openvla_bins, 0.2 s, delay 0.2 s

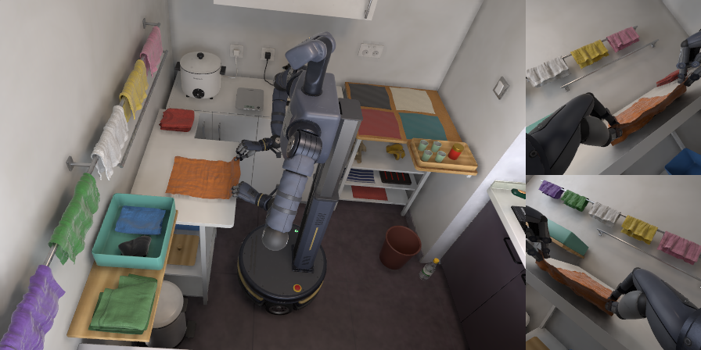R -127 -78 1879, -74 65 18, -55 -42 -72, 0, tips 15 40 125, 16 52 126, 6 45 63, -10 43 56, -22 42 51. L -133 71 1738, -72 11 68, 54 71 45, 0, tips 15 -37 125, 18 -51 126, 6 -45 63, -10 -42 56, -22 -42 51. Base. Camera 1370, 9 -68 -73

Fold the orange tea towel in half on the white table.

117 118 120 128 143 114 0 128 129 129 128 128 128 128 128 128 128 128 128 128 128 128 117 119 119 128 143 114 0 128 128 128 128 128 128 128 128 128 128 128 128 128 128 128 128 128 128
